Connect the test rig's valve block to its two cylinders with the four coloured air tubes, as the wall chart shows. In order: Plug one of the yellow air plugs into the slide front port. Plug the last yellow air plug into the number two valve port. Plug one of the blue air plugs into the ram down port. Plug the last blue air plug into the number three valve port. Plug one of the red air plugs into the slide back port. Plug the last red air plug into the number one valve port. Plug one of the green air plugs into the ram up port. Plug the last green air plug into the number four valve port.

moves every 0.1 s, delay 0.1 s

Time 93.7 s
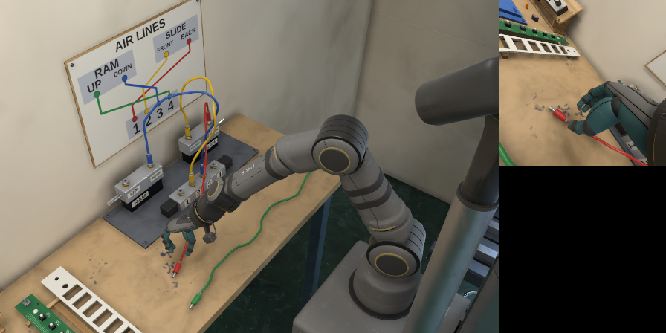C542 R455746444496599488403499526028t513519604i518560605m503560605e538648425

hold
hold
hold
R500506498
R499512496
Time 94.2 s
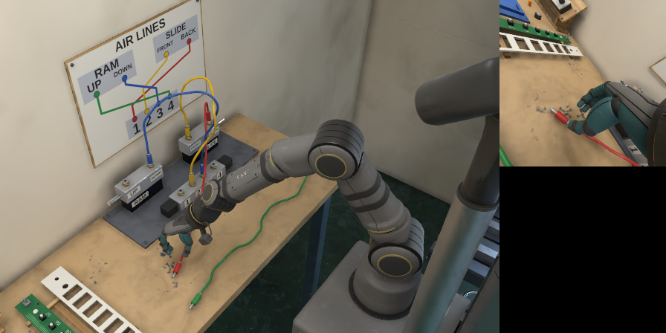C542 R454746443497599488403500526028t513519604i518560605m503560605e537649424

R499520494
R498524493
R499524495
R499519498
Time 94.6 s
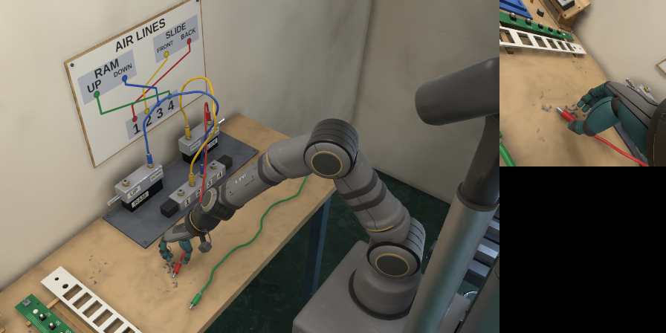C542 R454753441497599488403500526028t513519604i518560605m503560605e535652430

R500511500
R500505501
R500502500
hold
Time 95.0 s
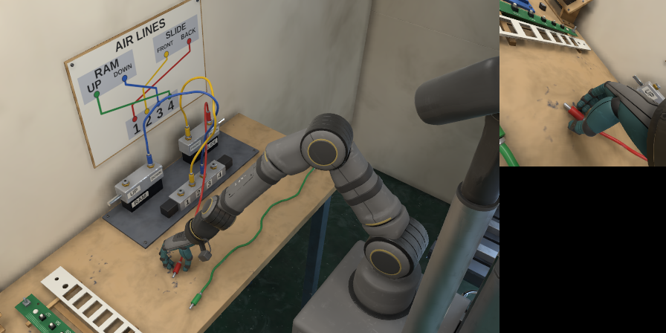C542 R454757441497599488403500526027t513519604i518560605m503559605e535654437

hold
R500501500500500500500
hold
Rm500501501
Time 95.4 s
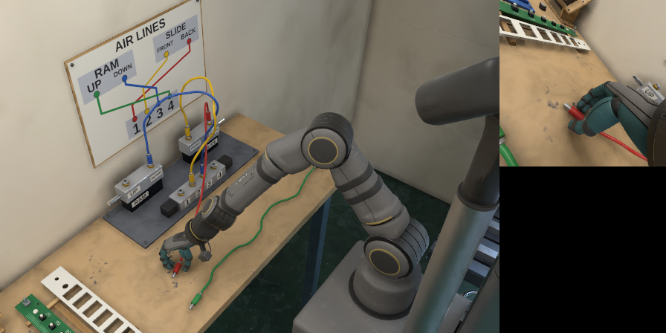C542 R453757441497599489403500526027t513519604i518560605m503559605e535654438

hold
R501501501t500506500i500496500m500496501
Rt500505500
Rt500505500i500496500m500495500
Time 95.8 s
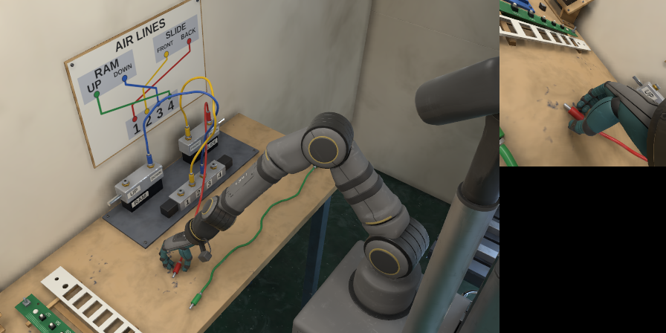C542 R453757441497599489403500526021t513522605i518557605m503557605e535654438

Rt500504500i500496500m500495500
Rt500504500i500496500m500495500
Rt500504500i500496500m500495500
Rt500505500i500495500m500495500
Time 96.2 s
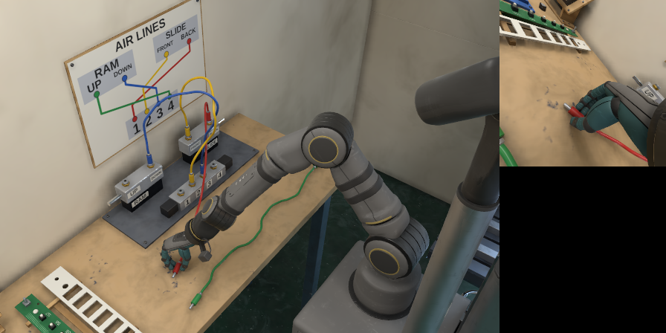C542 R453757441497599489403500526012t513527605i518552605m503551605e535654438

Rt500501500i500495500m500498500
Ri500498500m500501500
Rt500508497i500496498m500498499
Rt501516495i499493497m500496499
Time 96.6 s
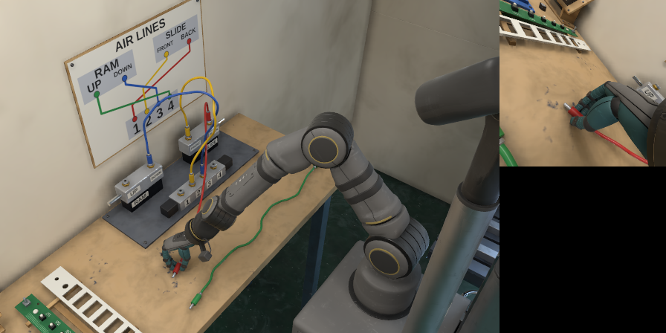C542 R453757441497599489403500526010t513527605i518550605m503550605e535654438

Rt502521492i499489496m500494498
R501499500t502519493i499489496
R501495500m501493497
R501487502501498500500i500488495
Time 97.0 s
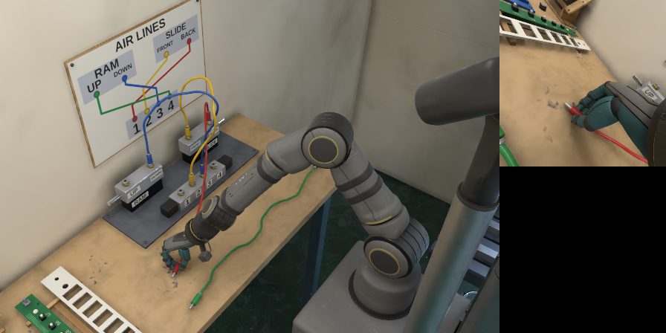C542 R454757441497599488403500526008t513529604i517550605m503550605e535654437

R502478504504495501500
R503473508507489502500
R505473512511483503500
R507476516514477504500
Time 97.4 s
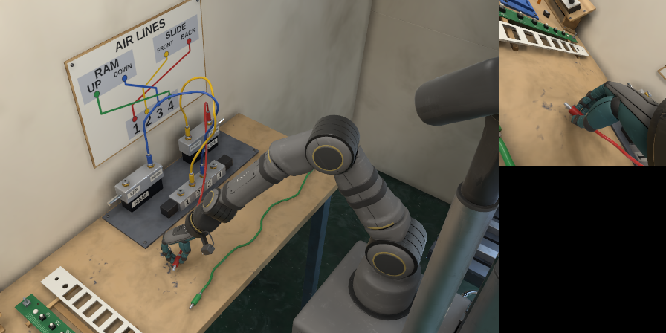C542 R454749443496600495401497515008t513529604i518550605m504550605e538649430

R508478519517473505500
R509479520518470506500
R509481521519469506500
R510481521519469506500
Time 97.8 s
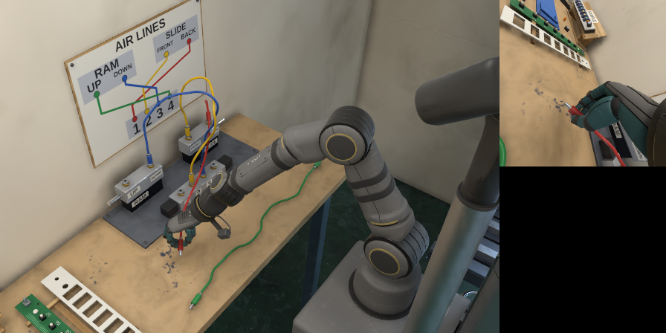C542 R457742450488598513402491481008t513529604i518550605m504550605e545647434

R510482521519469506500
R509482522520471506500
R508484523521474507500
R507487525522479510500
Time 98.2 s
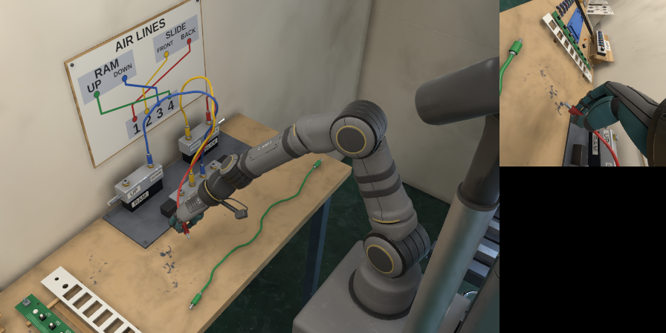C542 R460735459472591531417493444008t513529604i518550605m504550605e549646436

R505491527524486513500e512498506
R503495528525492517500e508499505
R502498529526497518500e501500501
R502500530527499520500
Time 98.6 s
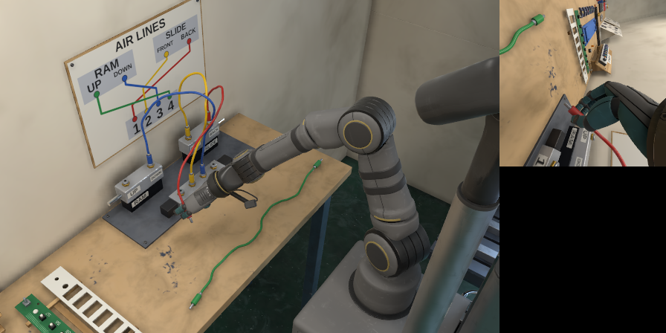C542 R460733468452572550424495435008t513529604i518550605m504550605e552645437

R501501533528501521500
R500501536529502522500
R498502537529503522500
R496503537527502520500
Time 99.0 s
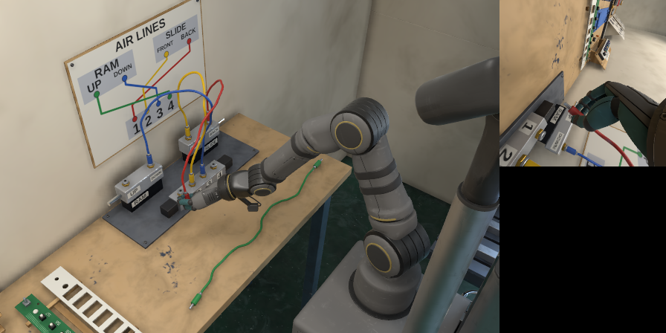C542 R459732480439539569424497435008t513529604i518550605m504550605e548648441

R490506537523501516500
R486509535518500512500
R483511530512499507500
R485512523507499504500
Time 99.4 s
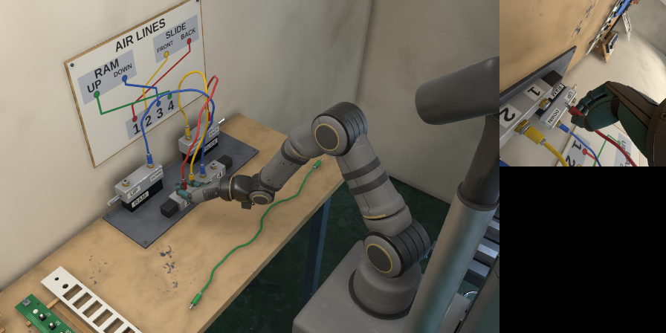C542 R454735491435516574425500434008t513529604i518550605m504550605e541658449

R489509514504499502500
R494506507
R498503503
hold
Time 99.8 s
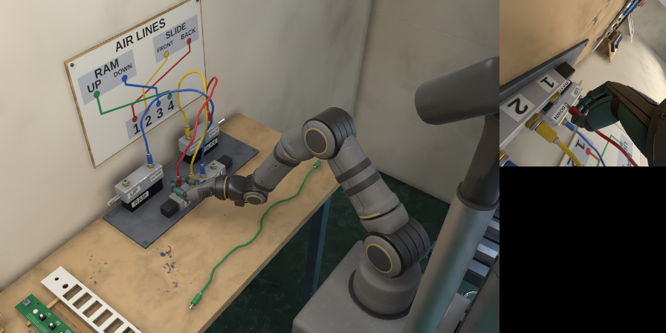C542 R452737494434513574425501434008t513529604i518550605m504550605e538662452

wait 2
R501501501501500499500
R502503501502500498500
R502506501
R501508500
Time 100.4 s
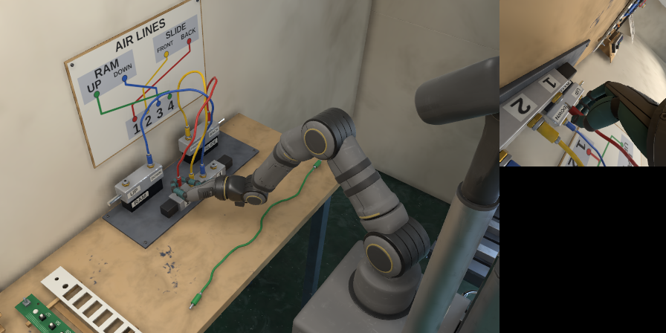C542 R452737494435513574425503434008t513529604i518550605m504550605e538662452

R500508500
R500507500
hold
hold
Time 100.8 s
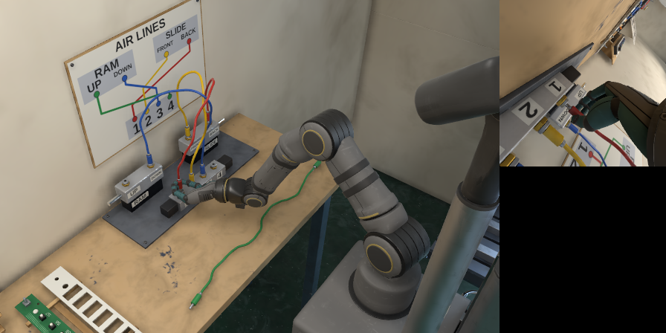C542 R452740494435513575425503434008t513529604i518550605m504550605e537664453

hold
R500505501496500500500t504521491i499487495m500492496
R500507502492501501500t505528486i499482492m500489495
R501510502488501502500t505529485
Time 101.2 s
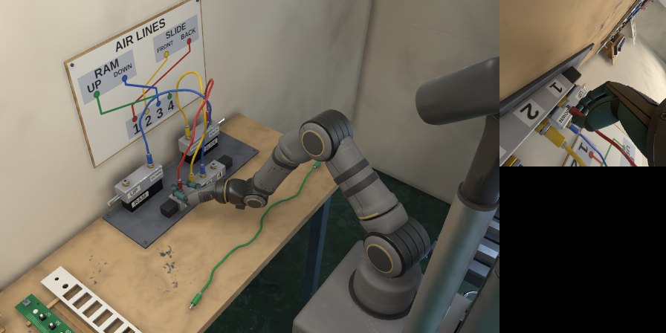C542 R452740494435514574425502434008t513529604i518550605m504550605e537665454

R501512501488501502500t505530485i498481491
R501515501491501501500m500488494
R501518501
R500515501497501499500
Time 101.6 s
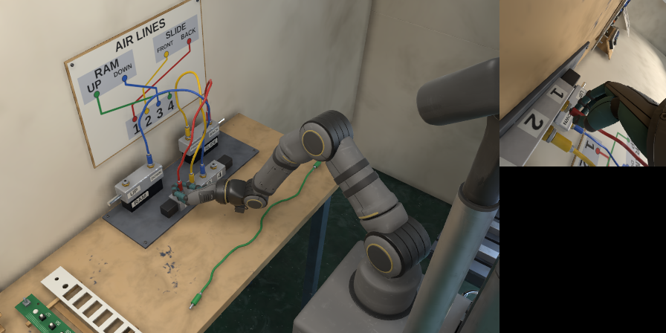C542 R452743494435520573424492435007t510530604i518549605m502550605e537667456

Rt507530485m502489495
R500504502502500498500
R500497502505499497500
R500496502505499497500
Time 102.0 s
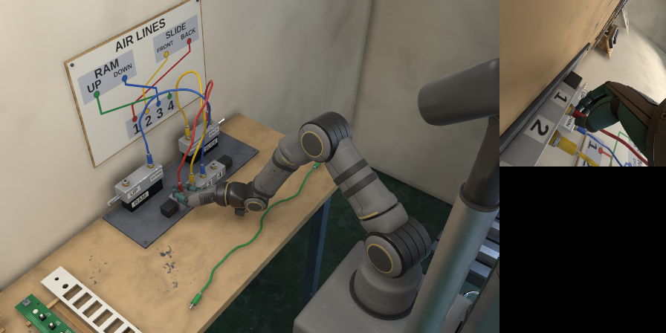C542 R453744494435520573424492435007t507530603i518549605m502551605e537667455

R500496502
hold
hold
hold
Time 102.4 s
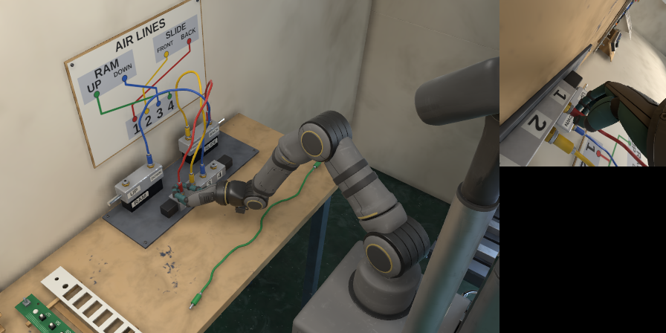C542 R453743494435519574425496434007t510530604i518549605m503551605e537666455

R500500501500500500500
Rt505529485
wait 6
Rt503521491i499487495m501492497
Rt501506498i500496499m500498499
Rt500499500i500501500m500501500
Rt500499500i500501500m500501500
Rt500498500i500501500m500502500
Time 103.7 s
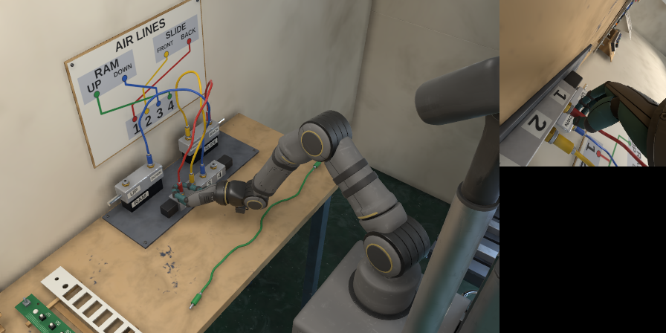C542 R453743494435519574425496434011t509528604i518551605m503552606e537666455

R500500500t500498500i500502500m500502500
Rt501494500i500505500m500505500
Rt502495500i499506499m500503499
Rt503496500i499504500
Ri499501500m501500500
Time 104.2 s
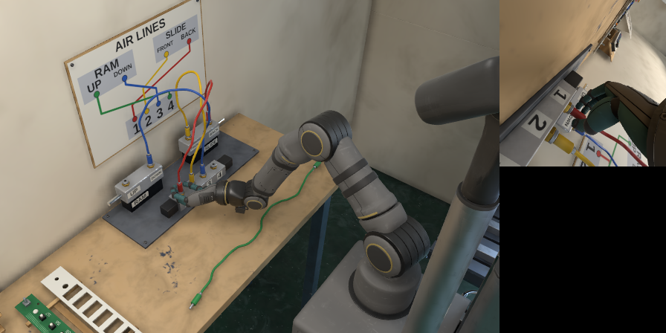C542 R453743494435519574425496434021t511523604i518557605m503556605e537666455

R501499499t502496500i500503500m501504500
R505498495i500502500
R509495489499501500500m500503500
R515493477494504500500
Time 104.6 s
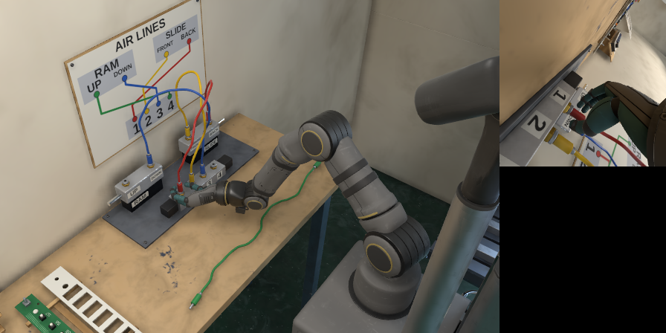C542 R454743492435519574425496435027t512519604i518559605m504560605e537664454

R518490467489507499500
R519488457482512498500
R517487453477515497500
R515486450473517496500
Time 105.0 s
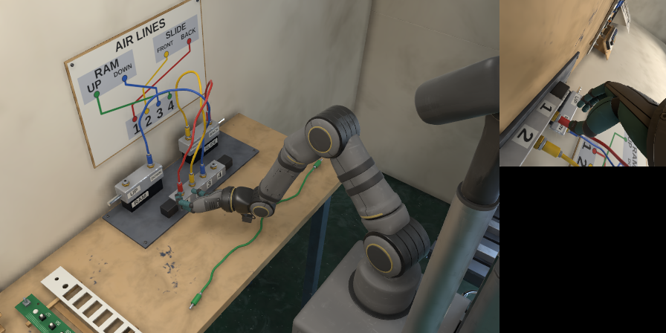C542 R459740482442530576419489443028t512519604i518559605m503560605e541655446

R513486449471518496500
R513485450470519495500
R512486451470520495500
R511488452470520495500
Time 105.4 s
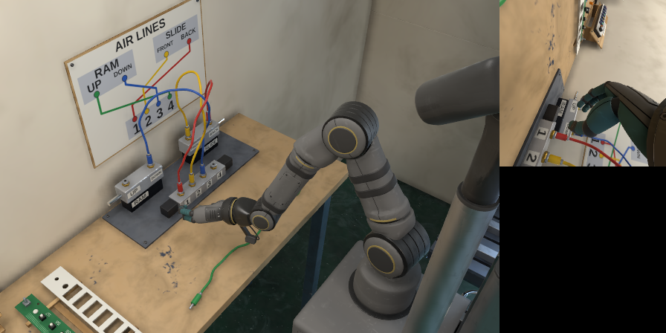C542 R464736465460558571408478467028t512519604i518559605m503560605e548645432

R509493453470520496500
R506499455469519496500
R504505457469519496500
R501511458469519496500
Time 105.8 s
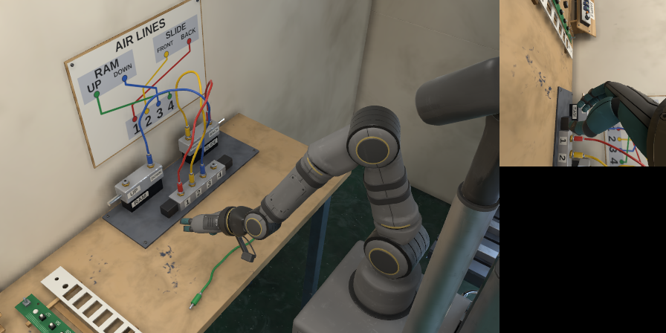C542 R468735448478582554403476497028t512519604i518559605m503560605e553641422

R500515459470519496500
R499517460470520496500
R499518462470519496500
R500518465472518496500
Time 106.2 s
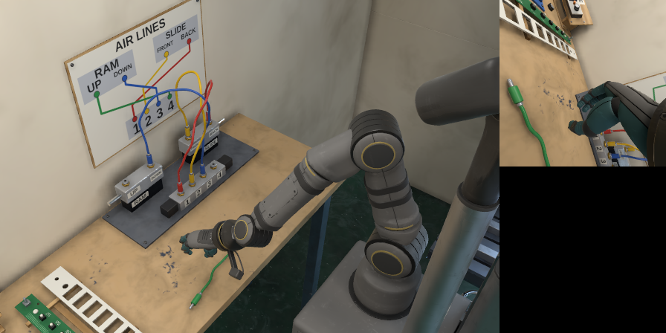C542 R468740433491596525405485527028t512519604i518559605m503560605e551641421

R500515470475516497500
R500512477481512497500
R500508485487508498500
R500504492493504499500
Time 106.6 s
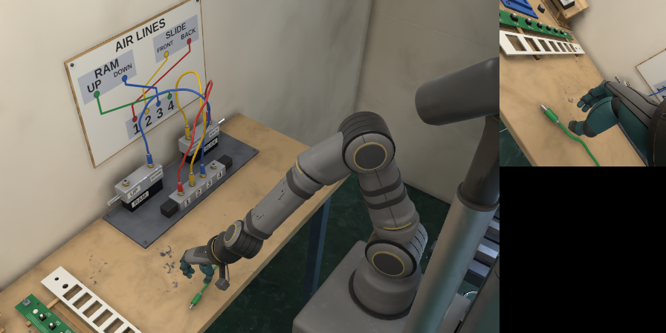C542 R468746422498600498411499546028t512519604i518559605m503560605e548643422

hold
hold
hold
hold
hold
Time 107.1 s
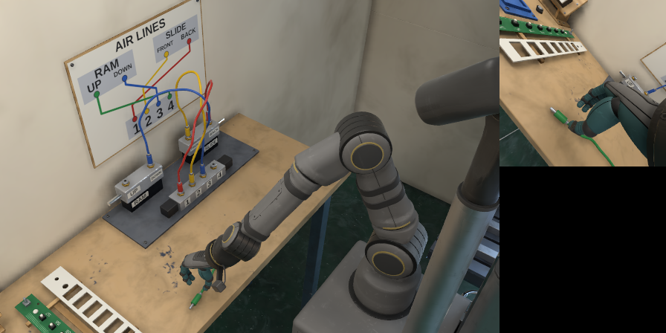C542 R468746421498600495412500547028t512519604i518559605m503560605e547643422

R501500501
R501500502
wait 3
R499505499
R497511496
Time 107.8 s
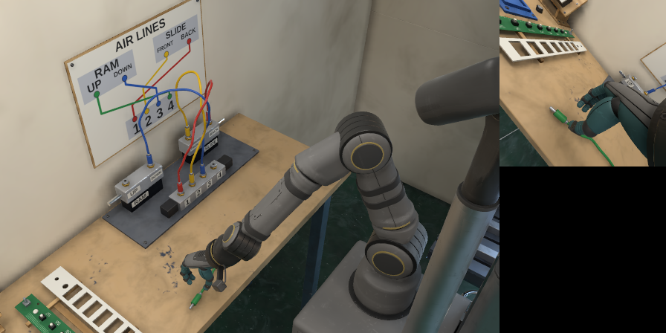C542 R468746421498600495412500547028t512519604i518559605m503560605e547643422

R496519494500501500500
R495523493
R497523495
R498520497
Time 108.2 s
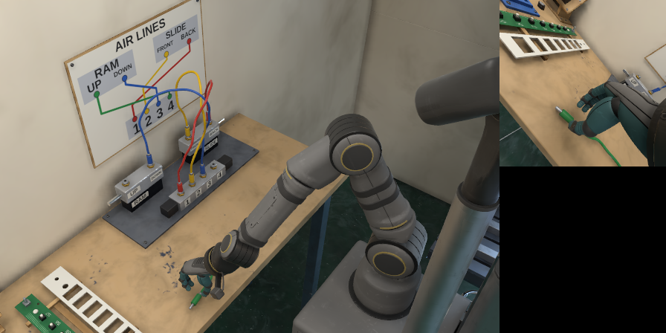C542 R467753419498600495412500548028t512519604i518559605m503560605e541646424

R500513499
R500508500
hold
hold
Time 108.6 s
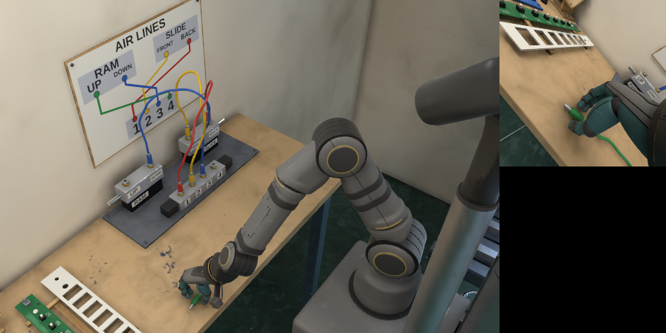C542 R467757418498600495412500548028t512519604i518559605m503560605e538648425

hold
Rt500502500i500498500m500498500
Rt500504500i500496500m500496500
hold
Rt500504500i500496500m500496500
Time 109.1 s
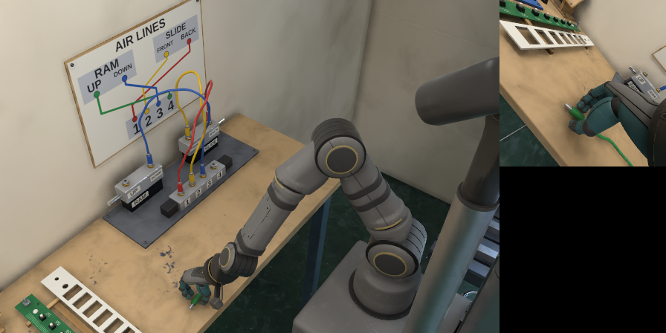C542 R467757418498600496412500548022t513522604i518556605m503557605e538648425

Ri500496500m500496500
Rt500503500i500496500m500496500
Rt500503500i500496500m500496500
Rt500503500i500496500m500496500
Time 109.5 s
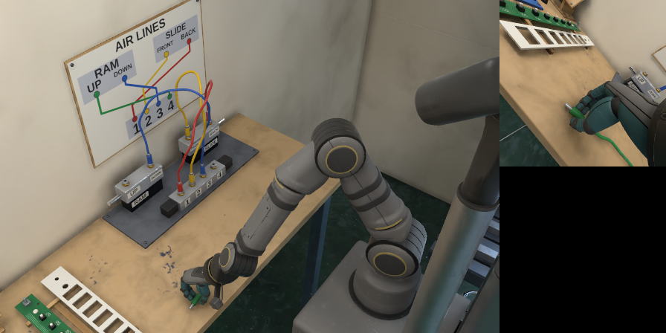C542 R467757418498600496412500548013t513525604i518551605m503552605e538648425

Rt500503500i500496500m500496500
Rt500499500m500496500
Rt500502500i500499500m501500500
Rt501510497i500495498m500499499
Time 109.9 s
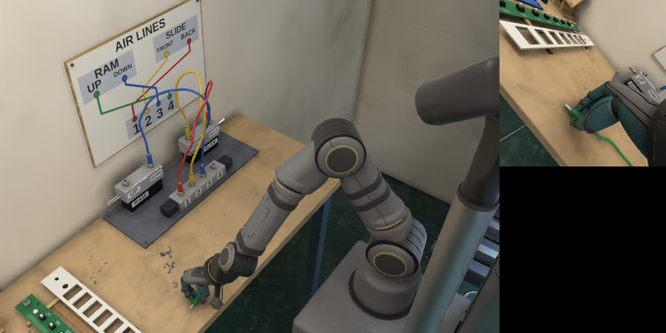C542 R467757418498600496412500548012t513524604i518549605m504549605e538648425

Rt502518494i500491496m500497498
Rt502519493i499489495m500495498
Rm500494498
R500495501i499489496
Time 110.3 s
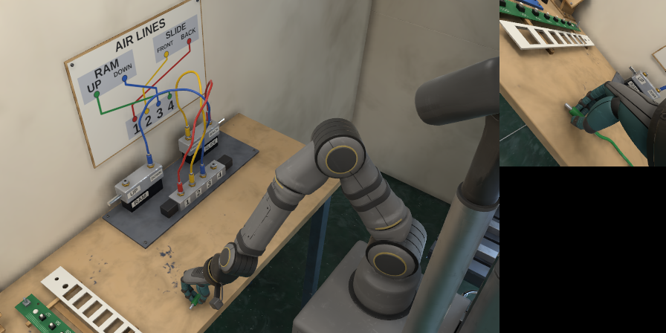C542 R467757418498600495412500548008t513528604i517549605m504549605e538648425

R500489502
R496480506504498500500
R492472511509496499500
R484466518517492499500
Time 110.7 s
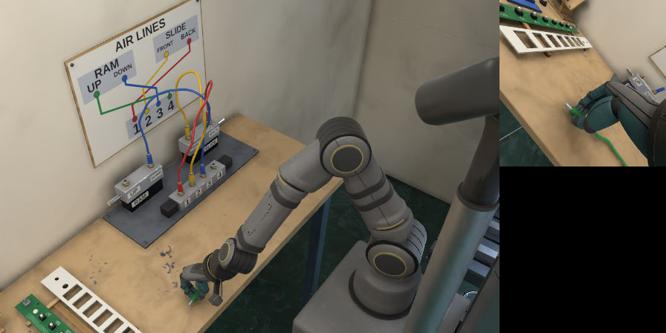C542 R465750420498600502411498546008t513528604i518549605m503549605e541646424

R479464525523489498500
R474465531529487498500
R471466534532486497500
R469467536534485497500
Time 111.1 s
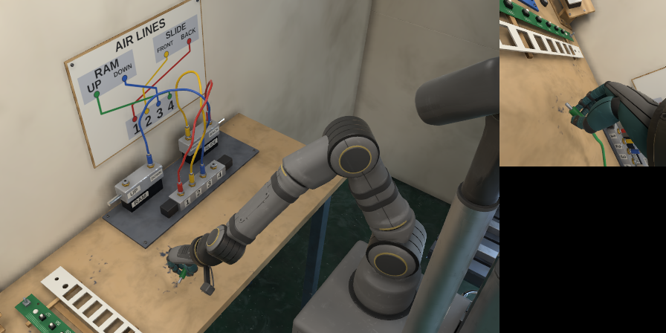C542 R458740430498596529406489532008t513528604i518549605m503549605e542645422

R469468536534485497500
R469471537534485498500
R469474538534485498500
R469480539534484498500e484512508
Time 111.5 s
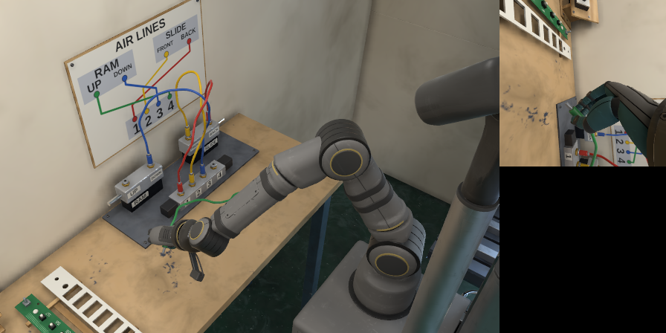C542 R447730443493577563402484509008t513528604i518549605m503549605e538648423

R469484539534484498500
R469488540534485498500
R469490540534485498500
R470492541533485497500
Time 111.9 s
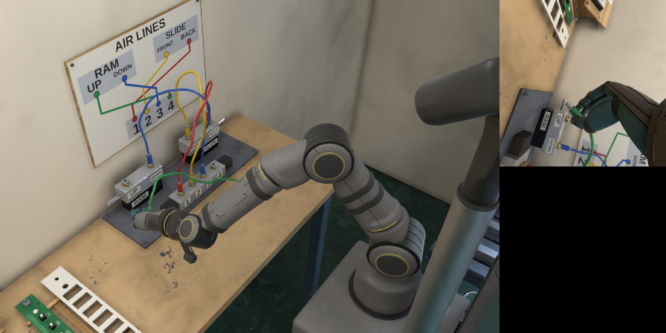C542 R436724457482548586402488486008t513528604i518549605m503549605e531653426

R470493542532485497500t500516494i499488495
R471495545528487498500
R473499548523489499500
R475503551517491499500
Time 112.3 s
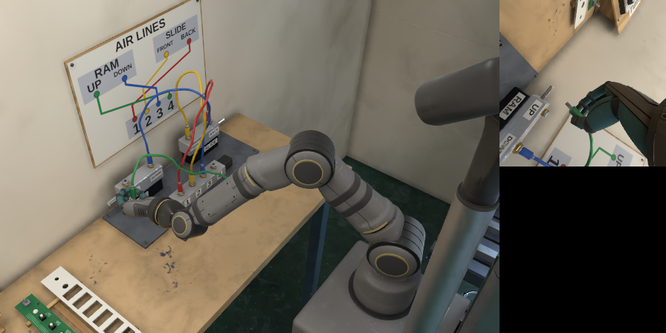C542 R425721472469517594405499469008t513528604i517549605m503549605e525660430

R478507551511494499500
R483509545507496499500
R487511536
R493509523
